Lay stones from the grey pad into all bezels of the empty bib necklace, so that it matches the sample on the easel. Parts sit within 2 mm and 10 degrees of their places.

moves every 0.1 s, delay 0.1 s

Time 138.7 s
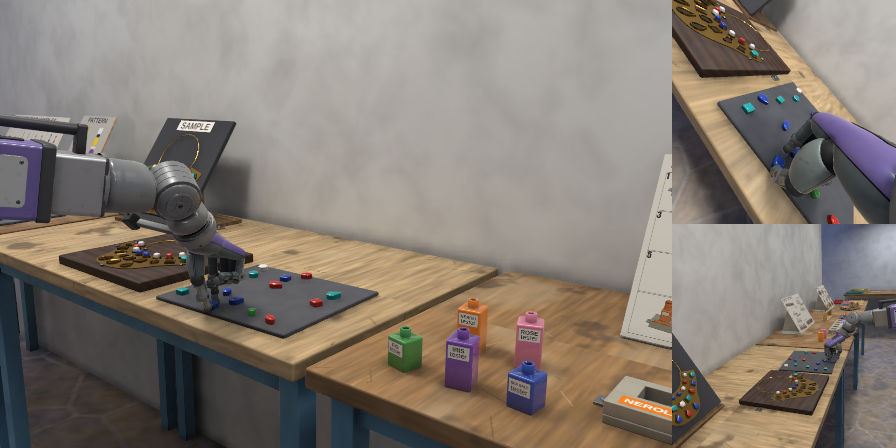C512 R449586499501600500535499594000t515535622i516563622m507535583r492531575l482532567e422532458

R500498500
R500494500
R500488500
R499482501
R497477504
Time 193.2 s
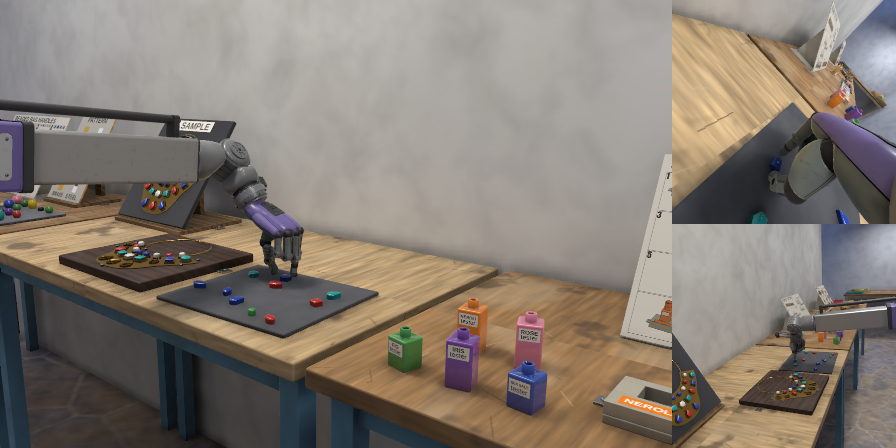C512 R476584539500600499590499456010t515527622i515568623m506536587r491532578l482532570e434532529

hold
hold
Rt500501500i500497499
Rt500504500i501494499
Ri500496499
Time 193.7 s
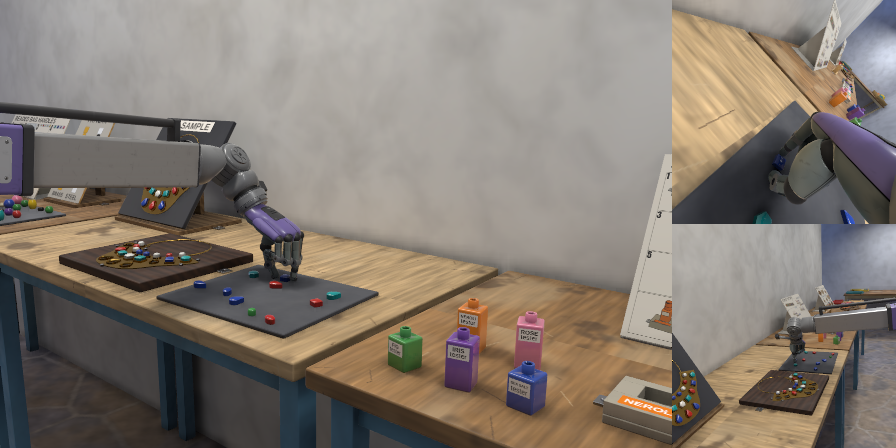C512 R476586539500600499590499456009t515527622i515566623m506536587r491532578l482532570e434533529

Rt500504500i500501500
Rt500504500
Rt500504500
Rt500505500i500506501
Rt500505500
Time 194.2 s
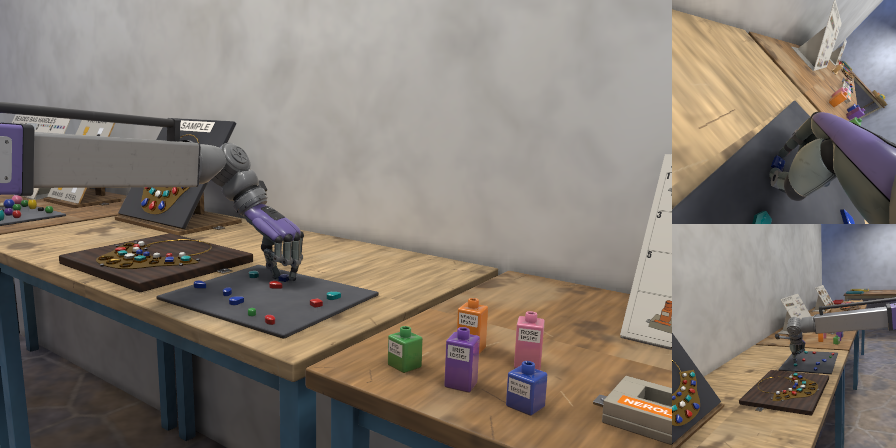C512 R476586539500600499590500456004t515531622i516566622m506536587r491532578l482532570e434533529

Rt500505500
Rt500505500
Rt500505500
Rt500505500
Rt500505500
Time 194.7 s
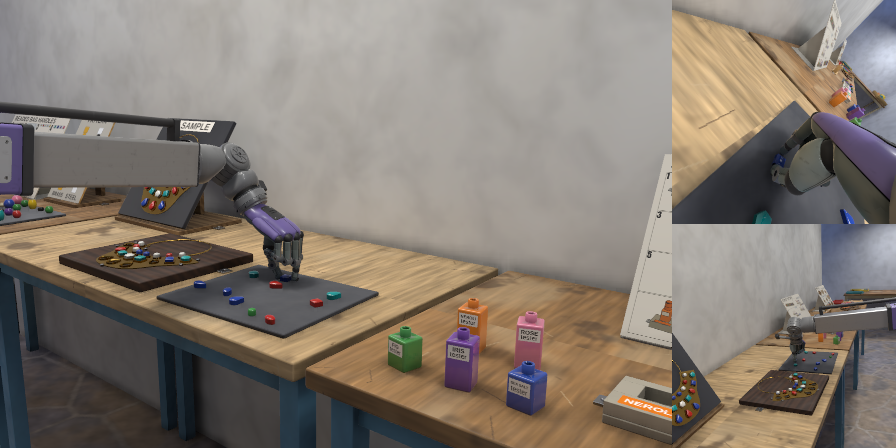C512 R476586540500600499590500456002t515537623i516571623m506536587r491532578l482532570e434533529

Rt500505499
Rt500506499
Rt500503498i500496499
Rt500503498i500495499m500499498r500499498l501500499
Rm500498496r500499497l501500498
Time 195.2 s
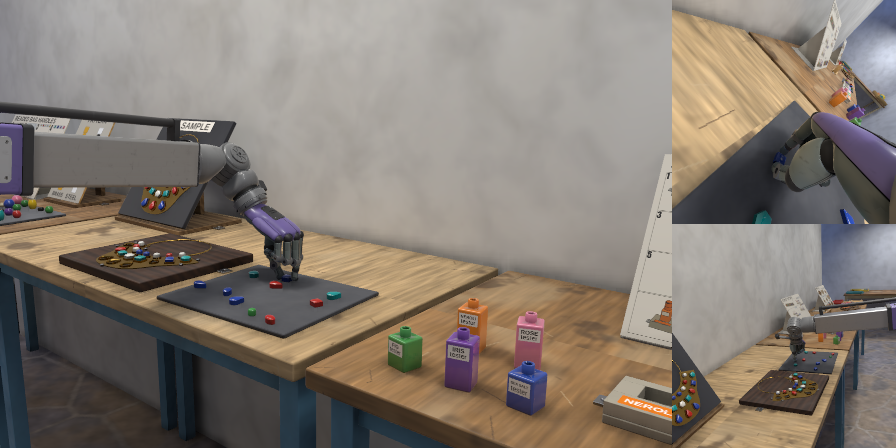C512 R476586539500600499590500456000t515539622i516569623m506537587r491532578l482532570e434533529

Ri500498500r500499496l501500498
Rm500499497
Rl501500499
Rm500499498
Rr500500498
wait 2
R500499499
R500496499
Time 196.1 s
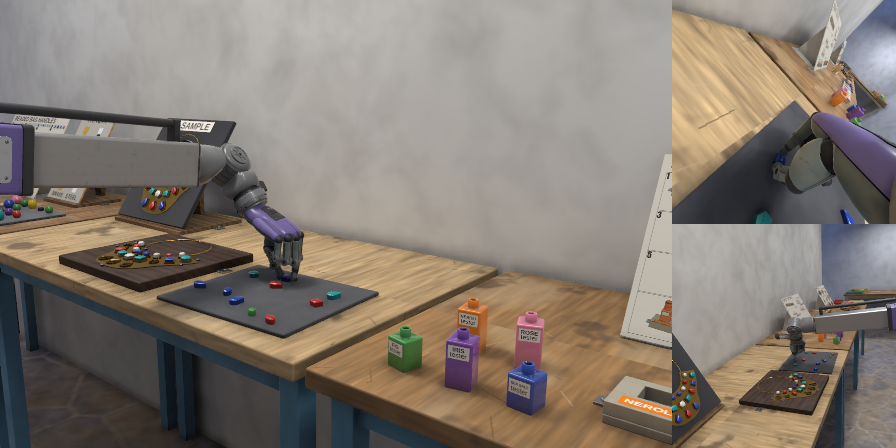C512 R476586539500600499590499456000t515539622i515568623m506535583r491531574l482532566e434533529

R500491499
R499484499
R496477500
R489476504
R478478510500498500500
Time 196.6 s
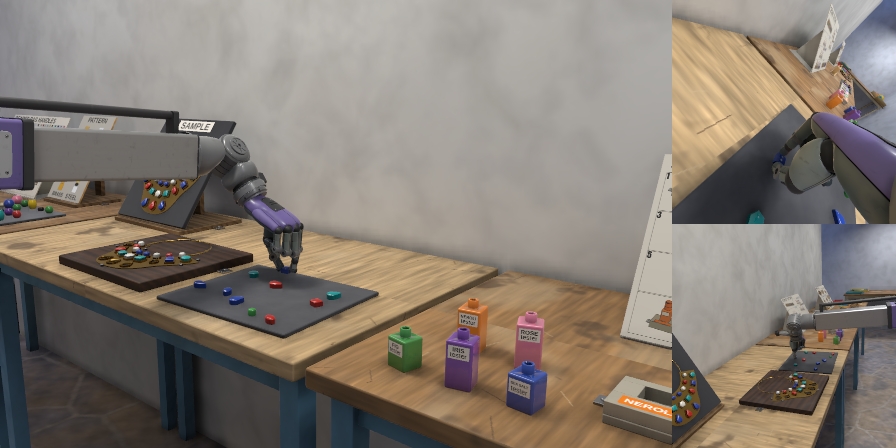C512 R475581539500600499590499456000t515539622i515568623m506535583r491531574l482532566e433528529

R466483516500496500500
R457490520500495500500
R451495522501494500500
R449497523500493501500
R449497523500493501500
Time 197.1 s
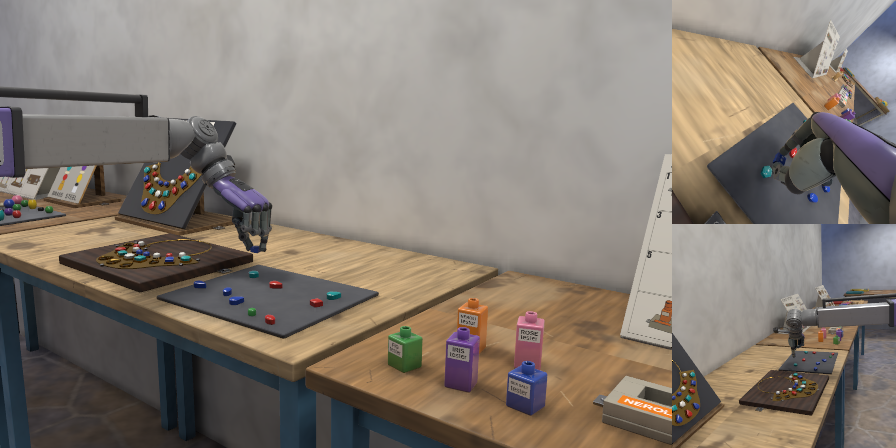C512 R458574548501600500592499462000t515539622i515568623m506535583r491531574l482532566e417522534

R449497524500493501500
R449497524501493500500
R449497524500493500500
R449498523500493500500
R450500523500493501500
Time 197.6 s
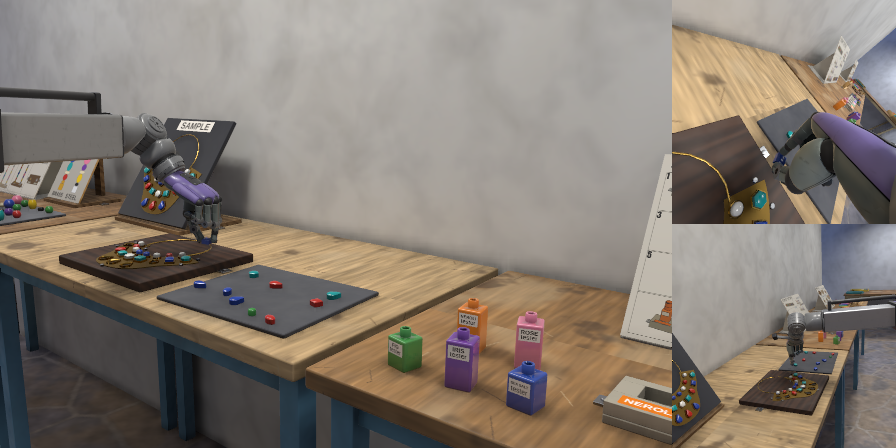C512 R431573561501600499596499473000t515539622i515568623m506535583r491531574l482532566e394522541

R450501523501493501500
R449501523500493501500
R450501522500493501500
R450501523500493501500
R453501522501493500500
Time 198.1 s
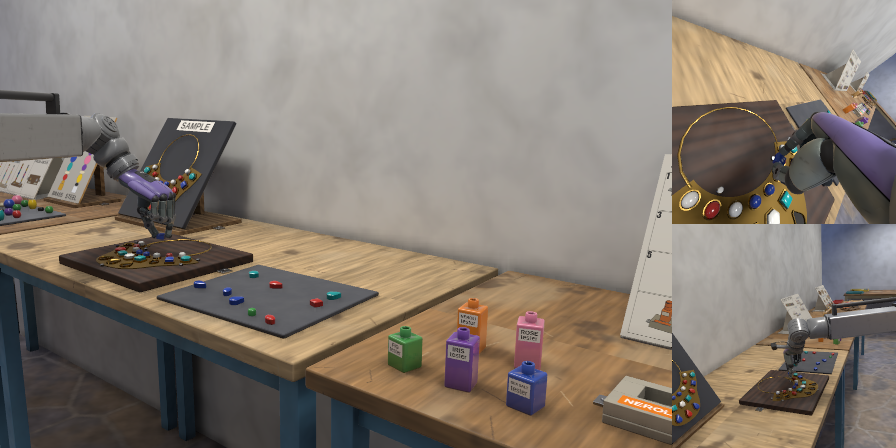C512 R405574573501600499599499485000t515539622i515568623m506535583r491531574l482532566e371522549

R458501519501493500500
R465503515501493501500
R473506512500493501500
R481509508500493501500
R491512504500495500500
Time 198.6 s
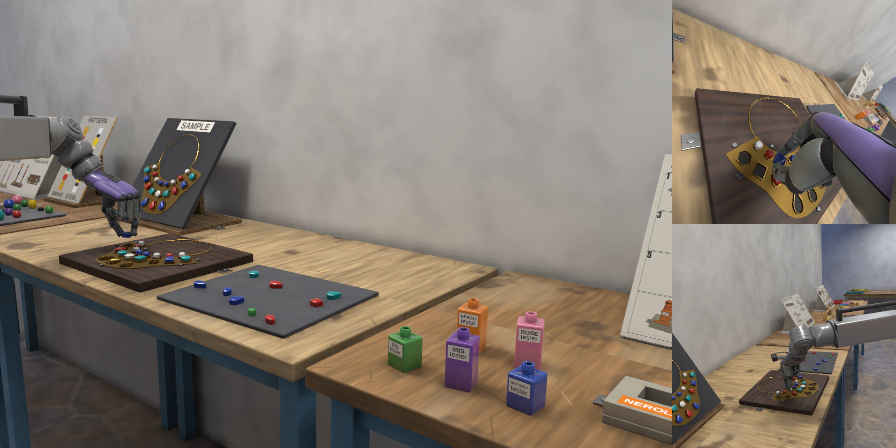C512 R385576583501600500600499498000t515539622i515568623m506535583r491531574l482532566e354524555

R497510500500497500500
hold
R500499499501499501500
hold
hold
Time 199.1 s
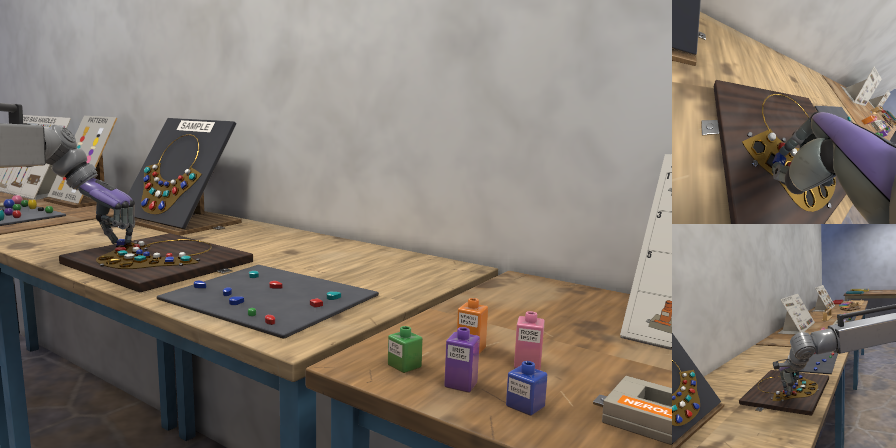C512 R383580584500600500600500503000t515539622i515568623m506535582r491531574l482532566e352527555

hold
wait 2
R501501500
R501502501
R501503501
R501503500
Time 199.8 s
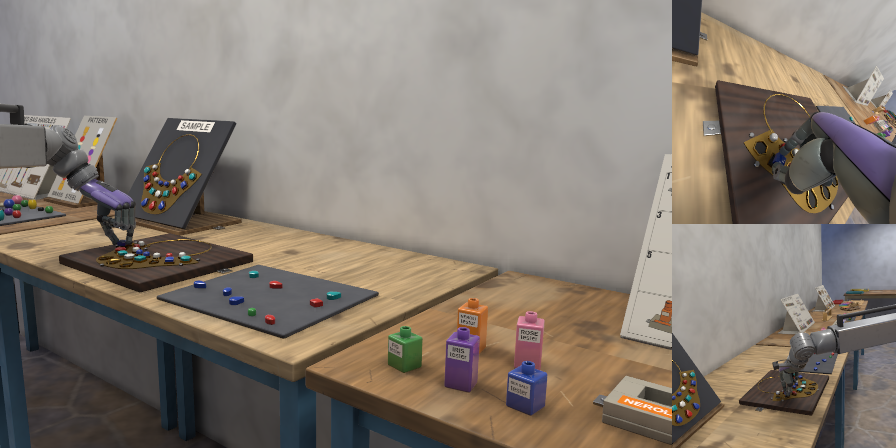C512 R383580585500600500600500503000t515539622i515568623m506535582r491531574l482532566e352528555

R501503499
R501502499
R500502499
hold
R500500498
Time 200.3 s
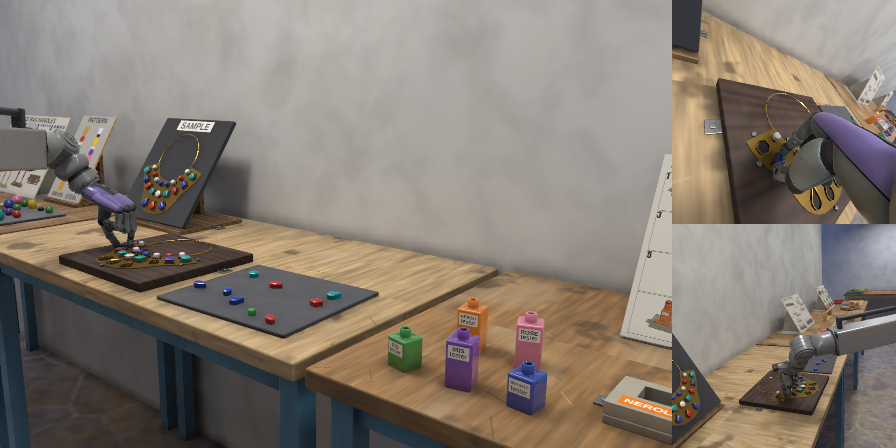C512 R383582585500600500600500503000t515539622i515568623m506535582r491531574l482532566e353529555

hold
hold
hold
Rt500499500i499501500
hold
hold
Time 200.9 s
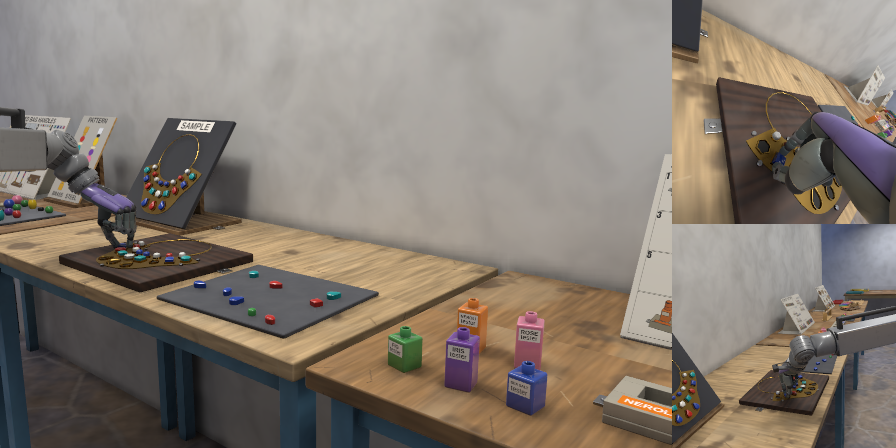C512 R383582585500600500600500503000t515539622i515568623m506535582r491531574l482532566e353530555

Rt500499500i500501500
Rt500499500
Rt500499500
Rt499498500
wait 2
R501493499t500490500m500501503r500501503l500501502
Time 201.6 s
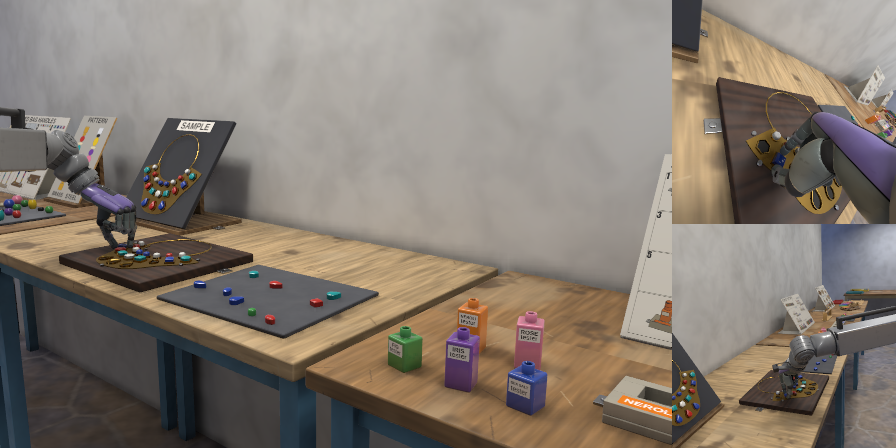C512 R383582585500600500600500503001t514536622i515569623m506535582r491531574l482532566e353530555

R502487499
R507482496t501492500m500501503l500501502
R514480491m500501502r500500502l500500502
R525483485500499500500m500501502r500500501
R534489480500498500500
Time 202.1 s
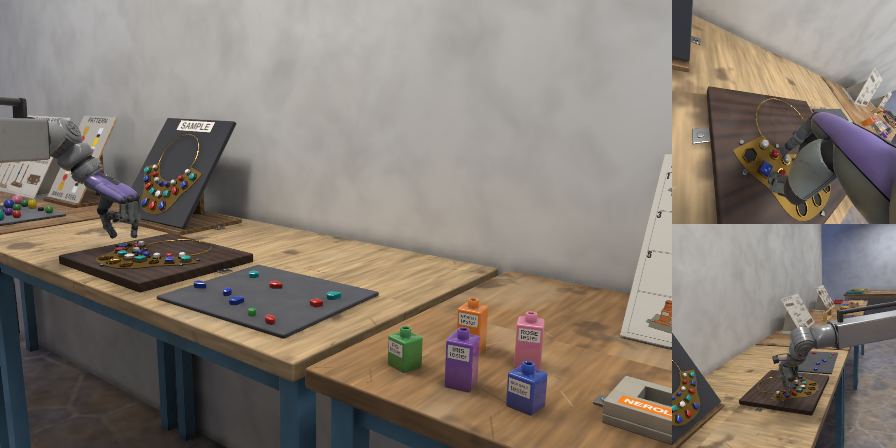C512 R387575583500600500600500504012t515526622i515569623m506536586r491532578l482532569e355524554

R543493476500497500500l500500501
R548495473500496499500l500500501
R551496471500496499500
R551496471500496500500
R552497471500496500500
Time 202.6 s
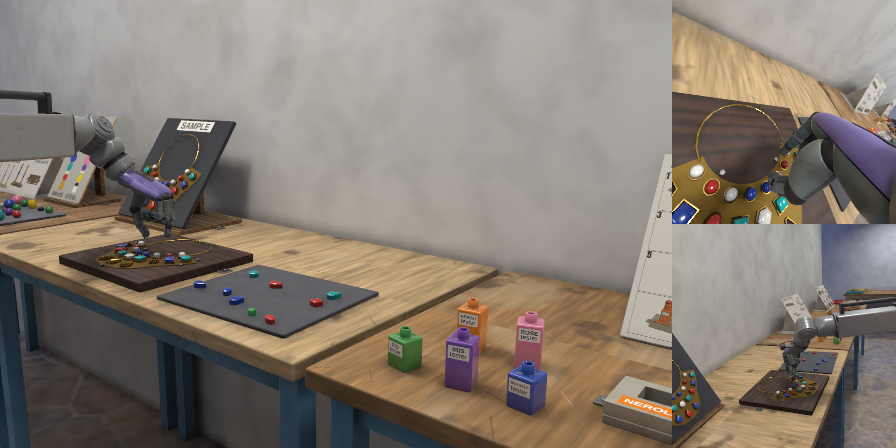C512 R410573570500600500600500510012t515526622i515569623m506536587r491532578l482532570e373522541

R552498470500496499500
R551500470501496499500
R551501470501496500500
R551501471500496500500
R549501472500496499500
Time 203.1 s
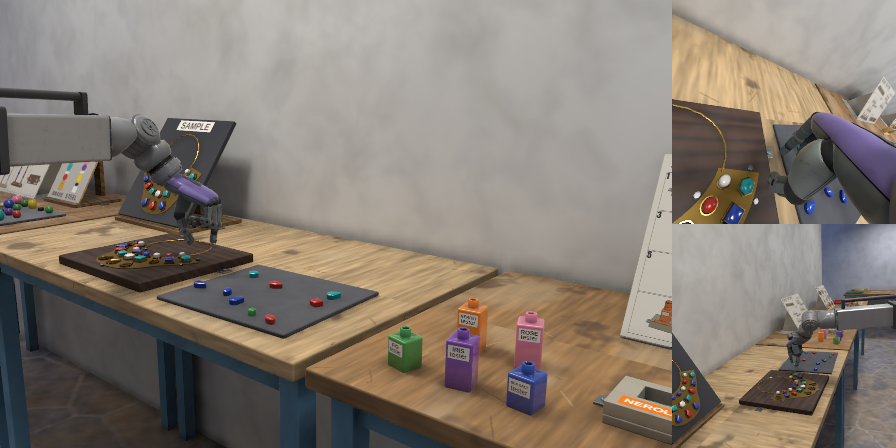C512 R436573556499600500599501517012t515526622i515569623m506536587r491532578l482532570e396521526

R547502473500496499500
R540503476500496499500
R532506482500496500500
R524510486500496500500
R513513492
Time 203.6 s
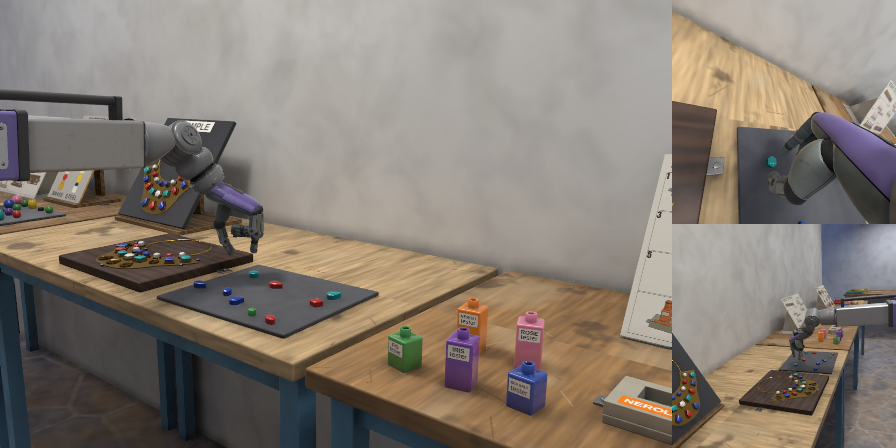C512 R456576545500600500597500524012t515526622i515569623m506536587r491532578l482532570e415523514

R504513496500498499500
R500508499
hold
hold
hold
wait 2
